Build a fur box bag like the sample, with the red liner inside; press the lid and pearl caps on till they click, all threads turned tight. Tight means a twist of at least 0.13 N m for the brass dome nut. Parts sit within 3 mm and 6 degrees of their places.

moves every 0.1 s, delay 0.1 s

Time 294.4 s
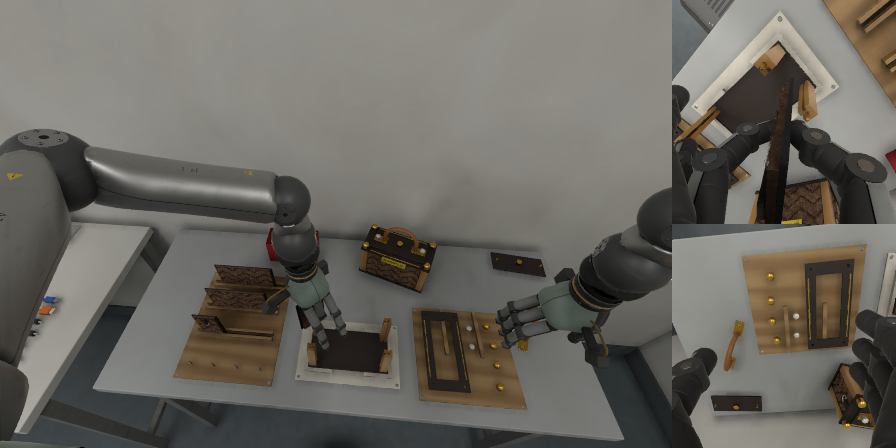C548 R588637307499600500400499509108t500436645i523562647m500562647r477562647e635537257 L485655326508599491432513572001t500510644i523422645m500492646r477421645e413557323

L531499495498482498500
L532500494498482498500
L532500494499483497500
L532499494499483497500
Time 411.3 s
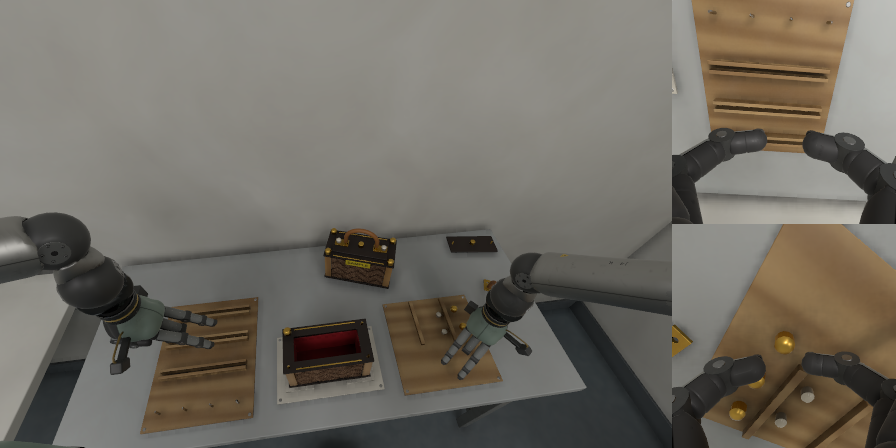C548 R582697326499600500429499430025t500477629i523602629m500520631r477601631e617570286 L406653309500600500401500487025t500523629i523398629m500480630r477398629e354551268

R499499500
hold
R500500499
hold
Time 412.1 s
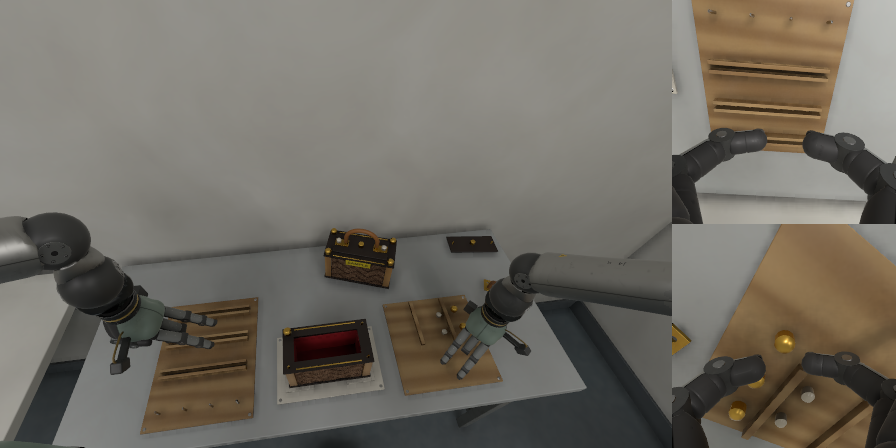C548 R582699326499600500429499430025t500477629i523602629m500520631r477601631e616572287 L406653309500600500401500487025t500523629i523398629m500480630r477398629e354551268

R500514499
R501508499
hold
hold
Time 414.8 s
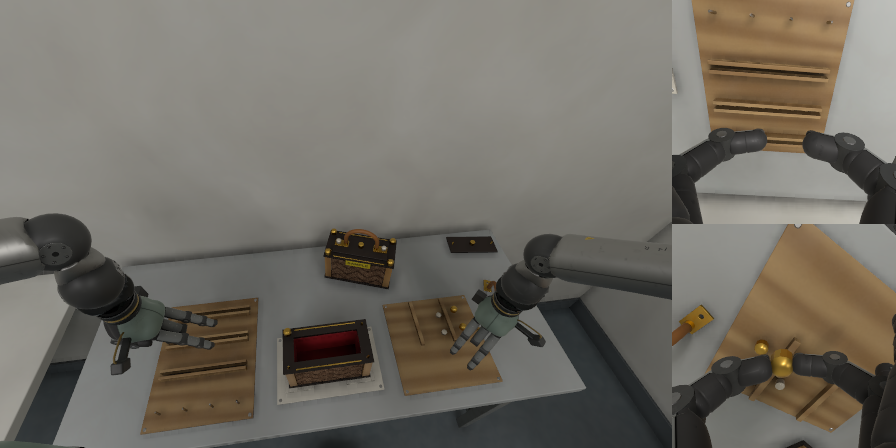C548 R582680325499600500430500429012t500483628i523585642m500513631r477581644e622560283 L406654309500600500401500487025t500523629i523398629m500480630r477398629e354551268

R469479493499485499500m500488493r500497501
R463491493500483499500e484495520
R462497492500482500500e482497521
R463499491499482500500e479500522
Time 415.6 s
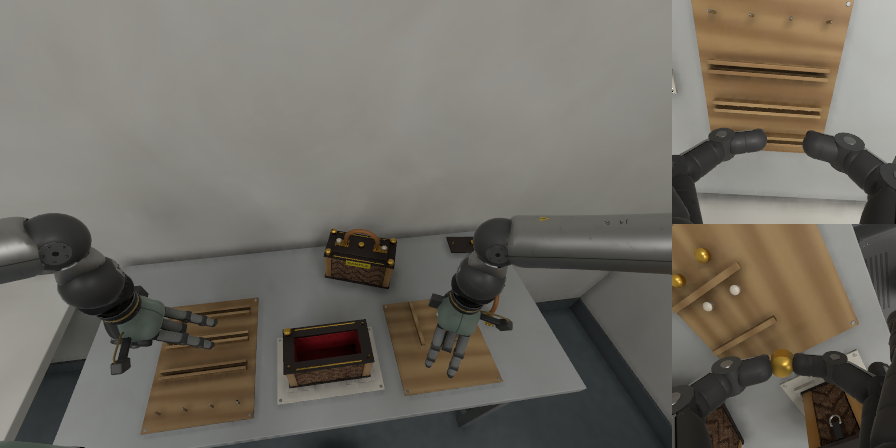C548 R553669319500600500470500405012t500483628i523583643m500513631r477577645e611556295 L406654309500600500401500487025t500523629i523398629m500480630r477398629e355551268

R463499492500483500500
R463499491500482500500e467499521
R463499491500482500500e468500519
R463499492500482500500e467503517
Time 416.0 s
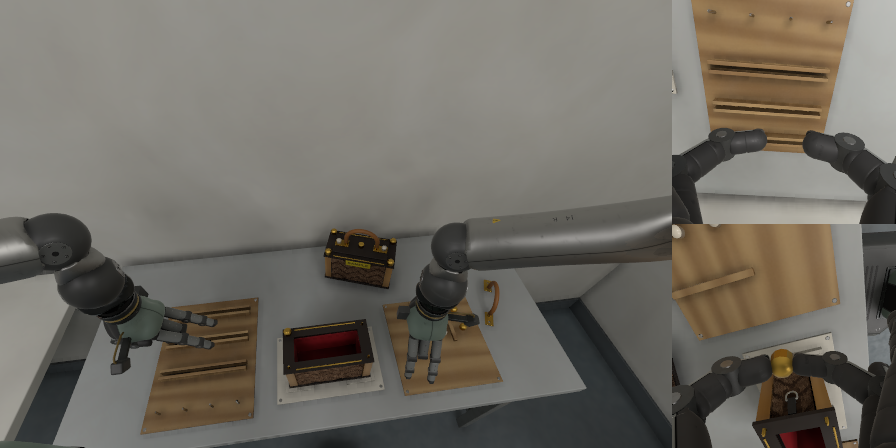C548 R537669316500600499497499400012t500483628i523583643m500513631r477577645e598557304 L406654309500600500401500487025t500523629i523398629m500480630r477398629e355551268

R463500491500482500500e465503516
R464500491500482501500
R463499491500482501500
R464499491500482500500
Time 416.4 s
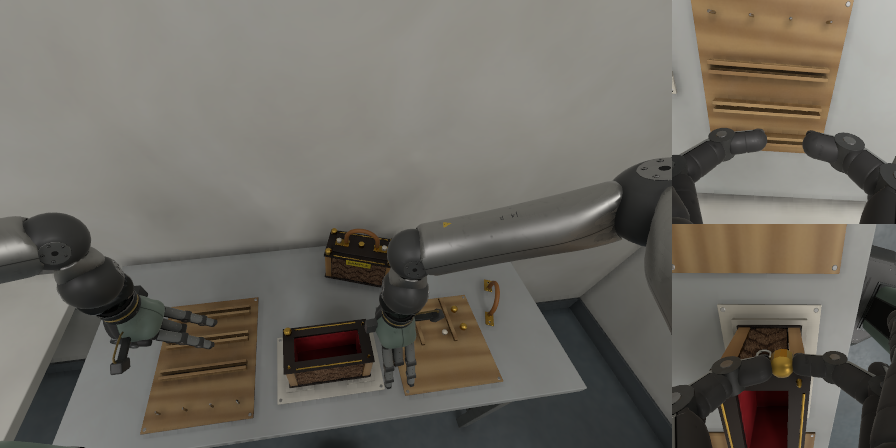C548 R520669312500600499525499403012t500483628i523583643m500513631r477577645e584557311 L406653309500600500401500487025t500523629i523398629m500480630r477398629e355551267

R464499491500482500500
R463499491500483500500
R463499492501483500500
R463500491501482501500
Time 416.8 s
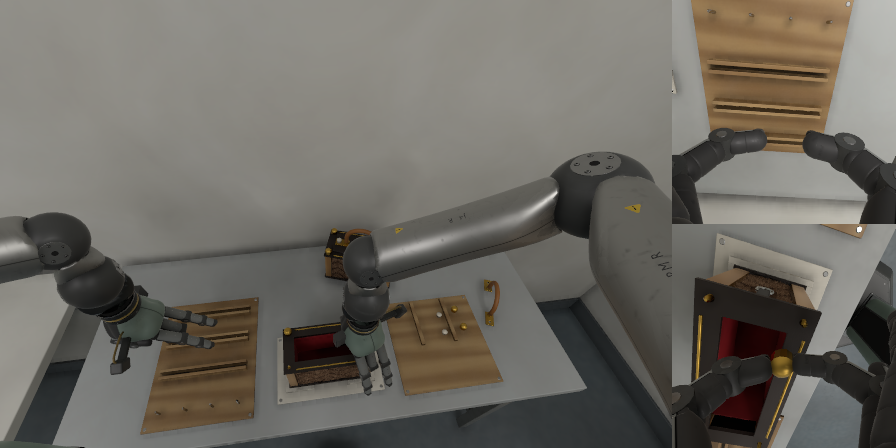C548 R504668309500600499549499413012t500483628i523583643m500513631r477577645e568558315 L406653309500600500401500487025t500523629i523398629m500480630r477398629e355551268

R464500491500482501500
R463499491500482500500
R464499492500482500500e458498498
R463499491500482500500
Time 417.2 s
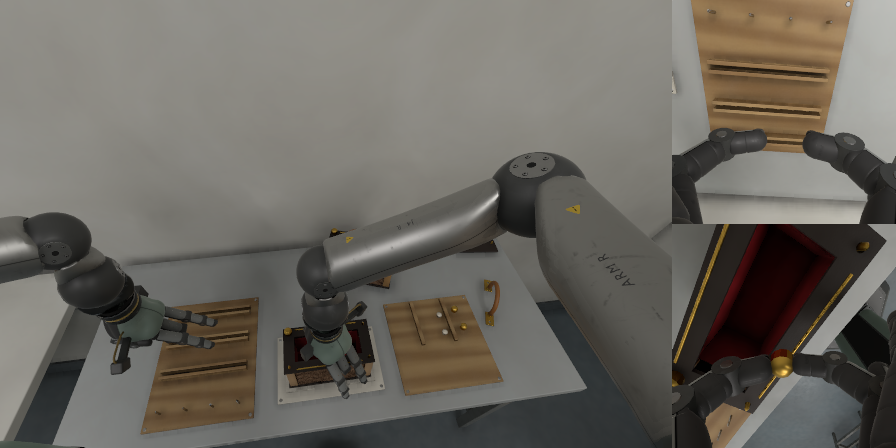C548 R488669305500600499571500430012t500483628i523583643m500513631r477577645e552559315 L407653309500600500401500487025t500523629i523398629m500480630r477398629e355551268

R465499492500483500500
R470501492500485501500
R477502494501488501500e476508494
R488502497501494500500
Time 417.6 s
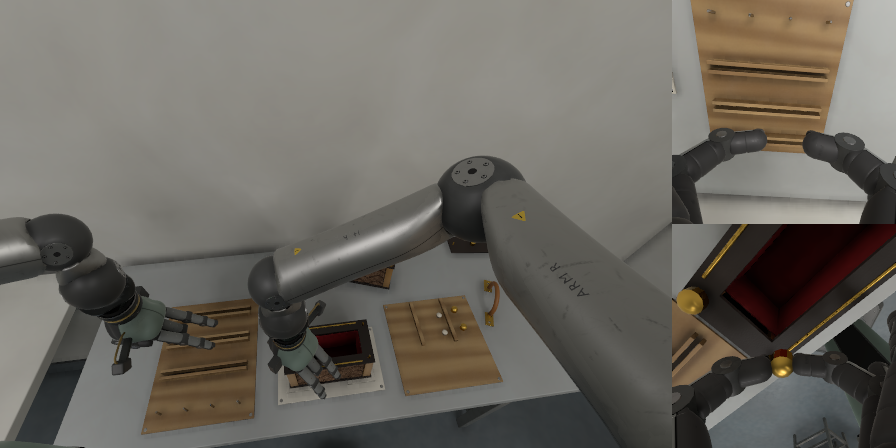C548 R471670302500600499588500452012t500483628i523583643m500513631r477577645e534560313 L407654309500600500401500487025t500523629i523398629m500480630r477398629e356551268

R497500498500498500500
hold
hold
hold
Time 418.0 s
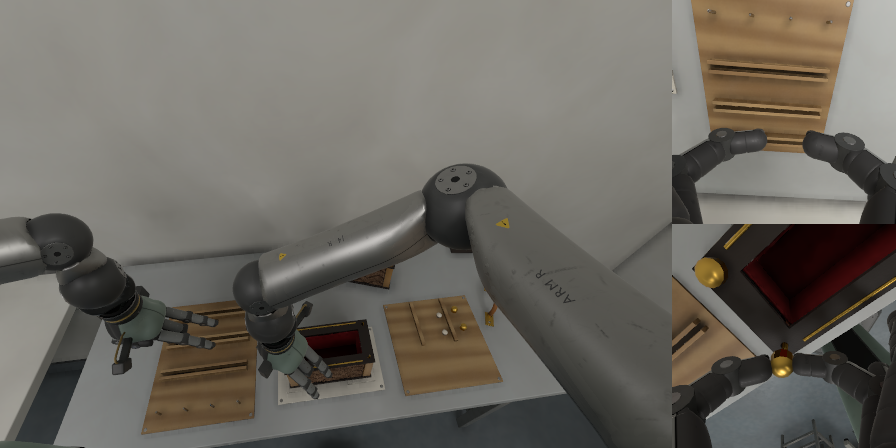C548 R469670301500600499590499455012t500483628i523583643m500513631r477577645e533561312 L407654309500600500401500487025t500523629i523398629m500480630r477398629e355551268

hold
hold
R502500499
hold
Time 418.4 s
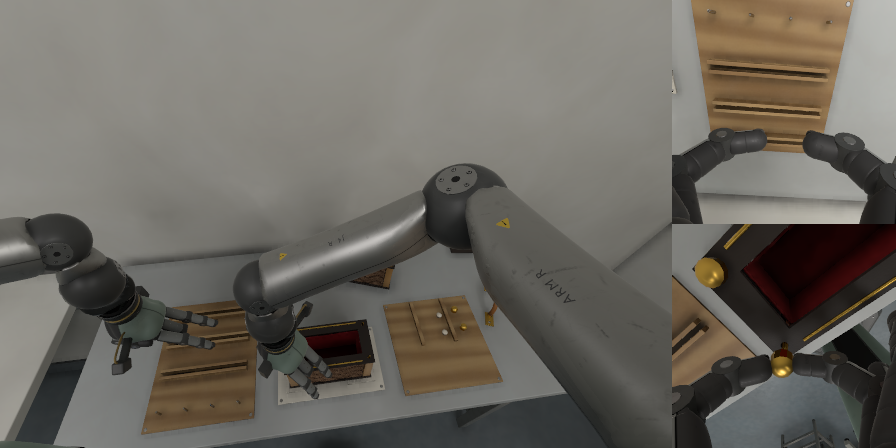C548 R469670301500600499589500455012t500483628i523583643m500513631r477577645e533561312 L407654309500600500401500487025t500523629i523398629m500480630r477398629e355551268

R502499498
hold
hold
R501500499
R501503499e500507499
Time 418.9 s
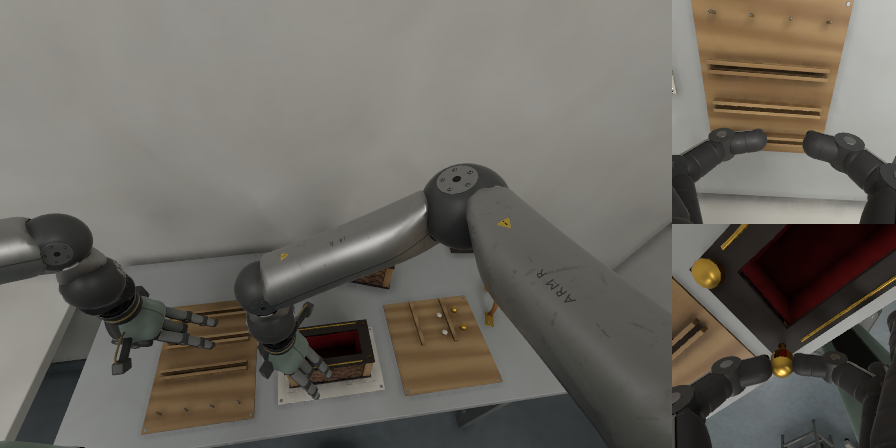C548 R469670301500600499589500455012t500483628i523583643m500513631r477577645e533561313 L407654309500600500401500487025t500523629i523398629m500480630r477398629e355551268

R501505499e502510499
R502505500e502511499
R501504499e503510499
R501504499e502507499
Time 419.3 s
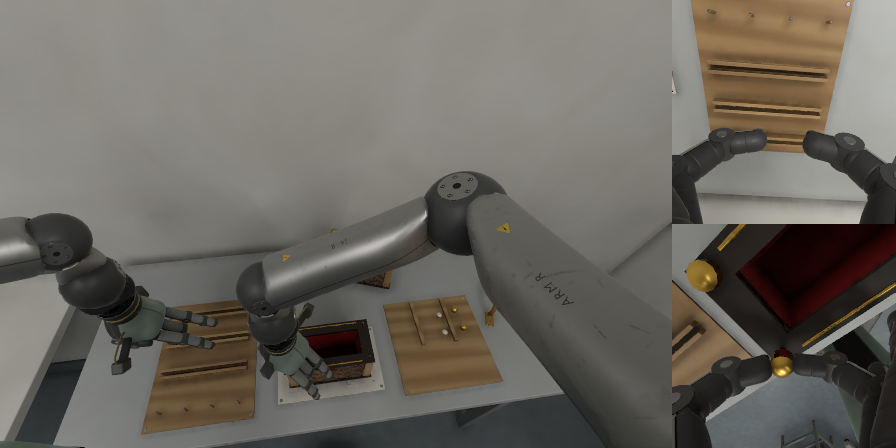C548 R470672301500600499589500455012t500483628i523583643m500513631r477577645e534565312 L407654309500600500401500487025t500523629i523398629m500480630r477398629e355551268

R501505499e500505499
hold
hold
R501500499
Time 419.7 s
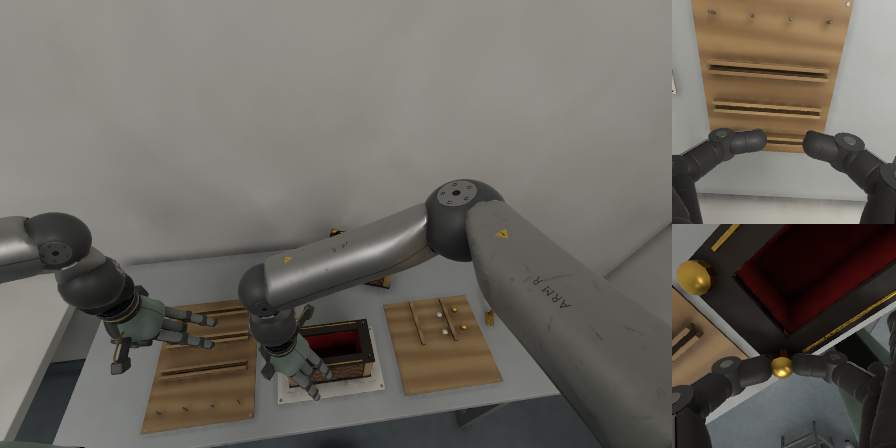C548 R469673301500600500589500455012t500483628i523583643m500513630r477577645e534566312 L407653309500600500401500487025t500523629i523398629m500480630r477398629e355551268

hold
R501500499500501500500
R501499499500516500500
R501499498500536500500
R501499498500548500500
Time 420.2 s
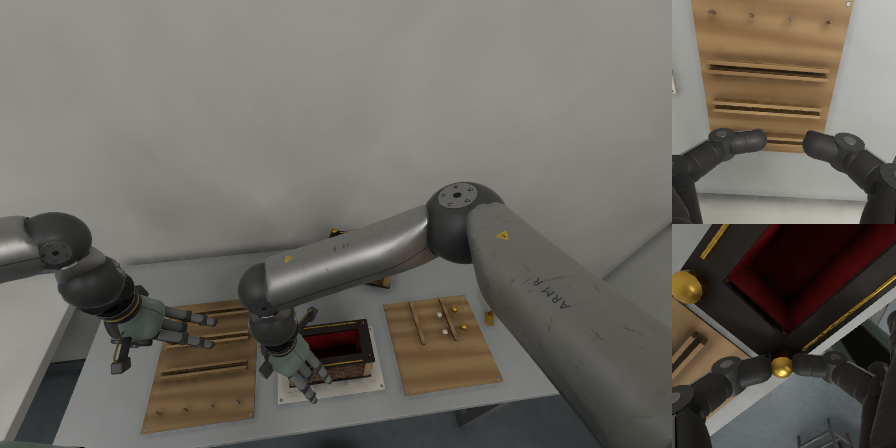C548 R469673301500600499580500440012t500483628i523583643m500513631r477577645e535567312 L407653309500600500401500487025t500523629i523398629m500480630r477398629e355550268

R501500498500551500500
R501500499501551500500e503508498
R501499499501551500500e500503499
R501499499500551500500e499500500
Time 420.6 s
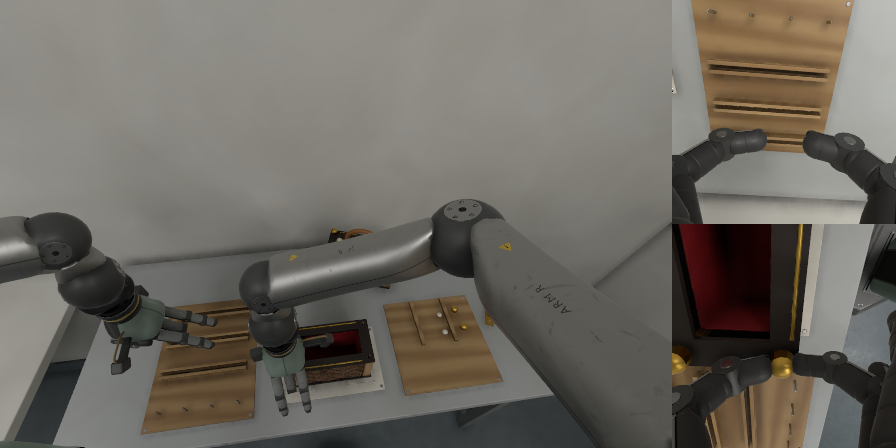C548 R469673301500600500516500401012t500483628i523583643m500513631r477577645e537574311 L407653309500600500401500487025t500523629i523398629m500480630r477398629e355551268

R500499498500552500500e499501499
R500499499500552500500e498498500
R500499499500551501500e500501500
R500499499500551500500e499499500
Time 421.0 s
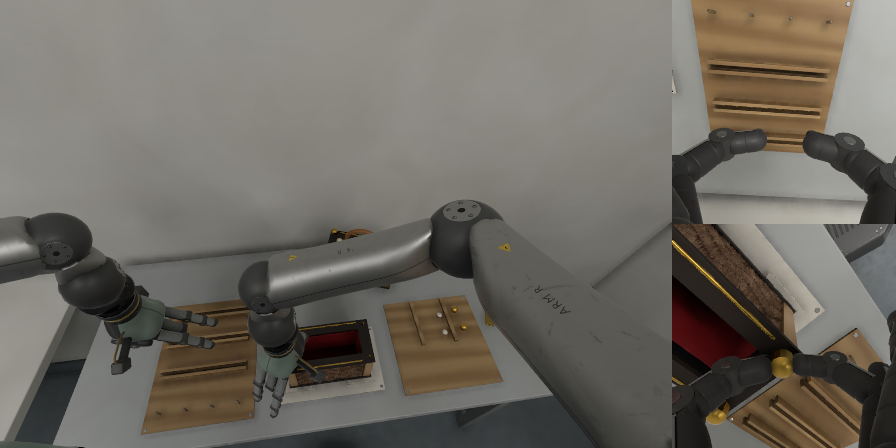C548 R469673301500600499435499424012t500483628i523583643m500513631r477577645e537574311 L407653309500600500401500487025t500523629i523398629m500480630r477398629e355551268

R501499498500552500500e499502499
R500499499500552500500e500499500
R500499499500553500500e500499500
R500499499500553500500e498499500
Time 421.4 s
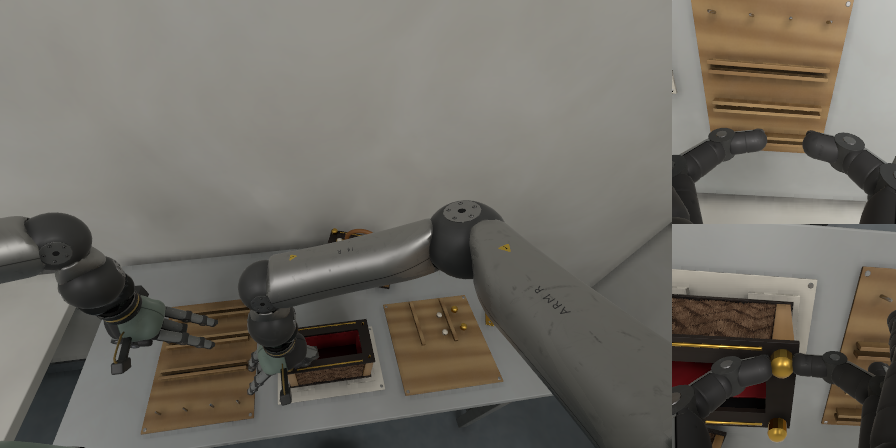C548 R469673301500600499402500482012t500483628i523583643m500513631r477577645e537574311 L407653309500600500401500487025t500523629i523398629m500480630r477398629e355550268

R500499499500552500500e498502499
R501499499500551500500e500499500
R501499499501551500500
R501499499501537500500
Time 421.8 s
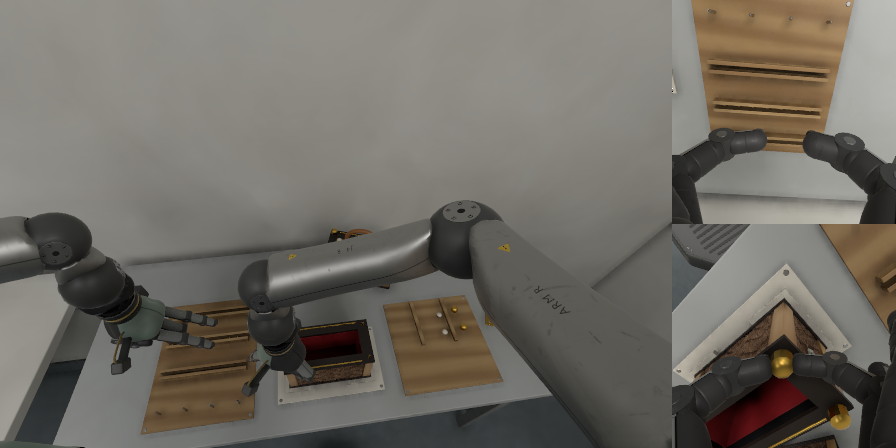C548 R469673301500600499418500557012t500483628i523583643m500513631r477577645e537574311 L407653309500600500401500487025t500523629i523398629m500480630r477398629e355551268

R501499499500516501500
R501499499
hold
Rt500506498m500489493
Rt500503499m500495497
Rt500499500m500499500
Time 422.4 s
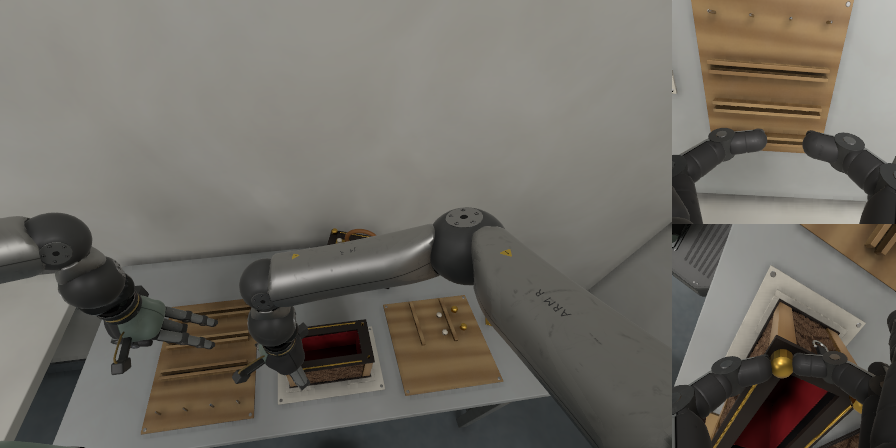C548 R469673301499600499433500575013t500482629i523583643m500513631r477577645e538576310 L407654309500600500401500487025t500523629i523398629m500480630r477398629e355551268

Rm500501500
Rt500499500
Rt500499500m500501500
Rt500498500m500502500
Rt500494500i500504498m500506499r500505498
Rt500494500i500511493m500506499r500515492
Rt500497500i500514490r500517491
Rt500501500i500511492m500502500r500515490
